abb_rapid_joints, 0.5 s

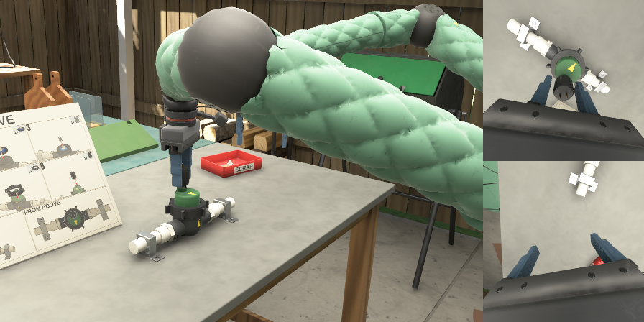R joints 118 21 -109 95 -65 80 126, 766 42 168, 0 0 -100, 85 53 0, 100. L joints -54 134 52 100 113 -76 -114, 796 299 132, 0 -1 -100, -39 92 -1, 45. Torso joints 530. Camera 37 1082 511, 58 -76 -30, -79 -61 3
T_ROB_R: MoveAbsJ [117.5,21.1,-109.4,95.3,-65.3,79.5,125.8], vmax, fine, tool0;
T_ROB_R: g_MoveTo 100.4;
T_ROB_L: MoveAbsJ [-53.7,134.2,52.4,100.1,112.7,-76.4,-113.9], vmax, fine, tool0;
T_ROB_L: g_MoveTo 44.9;
Set_torso [529.6];

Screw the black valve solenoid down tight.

T_ROB_L: MoveAbsJ [-48.9,137.2,44.9,100.1,117.1,-72.1,-56.6], vmax, fine, tool0;
